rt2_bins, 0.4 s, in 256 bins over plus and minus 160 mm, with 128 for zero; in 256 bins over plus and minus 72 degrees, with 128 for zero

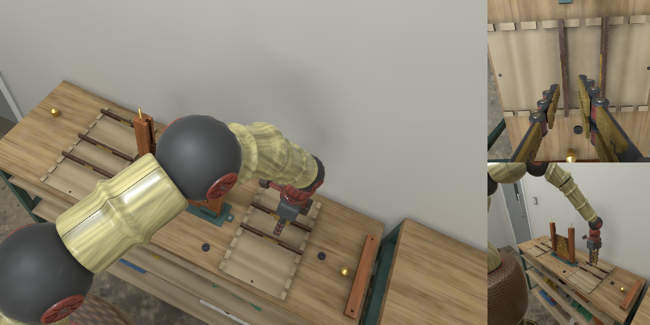R 584 -279 105, 0 1 -100, 100 1 0, 27. Base. Camera 72 -278 1103, 54 15 -83, 42 -90 12

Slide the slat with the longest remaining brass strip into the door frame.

0 173 116 106 128 128 128 202 128 128 128
